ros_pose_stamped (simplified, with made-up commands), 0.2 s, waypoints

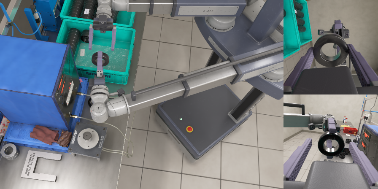R 656 -297 1231, 61 80 0, 80 -61 0, 80. L 690 -257 1213, -56 -82 -8, -5 -6 100, 70. Camera 989 318 2201, -31 -32 -90, -79 60 6
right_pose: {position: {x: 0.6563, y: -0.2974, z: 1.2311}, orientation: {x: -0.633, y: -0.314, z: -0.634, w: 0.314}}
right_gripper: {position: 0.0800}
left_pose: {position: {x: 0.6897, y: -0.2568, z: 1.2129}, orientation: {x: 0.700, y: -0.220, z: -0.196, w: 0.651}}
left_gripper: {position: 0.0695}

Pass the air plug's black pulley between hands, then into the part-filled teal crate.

right_pose: {position: {x: 0.6562, y: -0.2973, z: 1.2312}, orientation: {x: -0.633, y: -0.314, z: -0.634, w: 0.314}}
left_pose: {position: {x: 0.6878, y: -0.2560, z: 1.2302}, orientation: {x: 0.678, y: -0.206, z: -0.205, w: 0.676}}
left_gripper: {position: 0.0580}
